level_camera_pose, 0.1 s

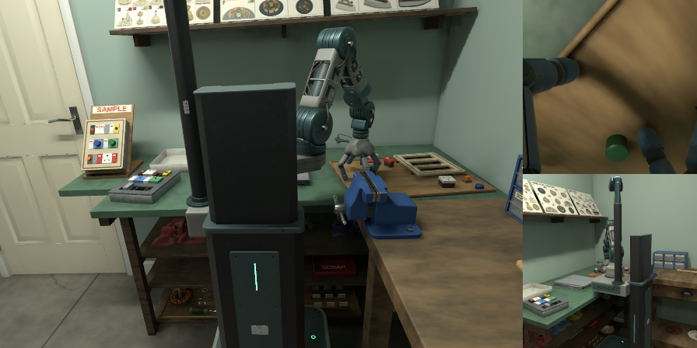R 358 515 1215, 0 100 0, 100 0 5, 86, tips 0 -51 157, 124 0 138, 0 54 157, -123 0 139. Base. Camera 539, -2 37 93, 100 6 0
R589629554500600500600500505086t500500500i500500500m500500500r500500500 B500500500

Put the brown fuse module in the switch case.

R584629553500600500600500505091t500494501
